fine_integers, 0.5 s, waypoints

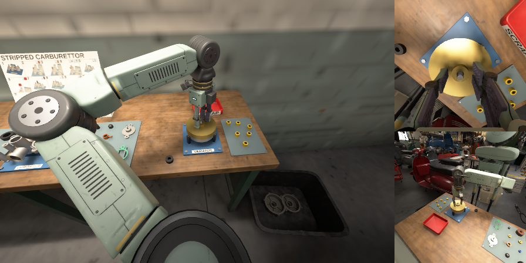R 654 -61 105, -1 0 -100, 76 -66 -1, 45. Base. Head -5 46. Camera 236 -7 483, 69 -6 -72, -9 -100 0
65377,-6104,10545,-28535,-13014,57,4478,0,0,0,-914,8095

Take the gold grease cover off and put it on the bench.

65348,-6147,10132,-28565,-13030,10,2276,-15,-3,0,-917,8093
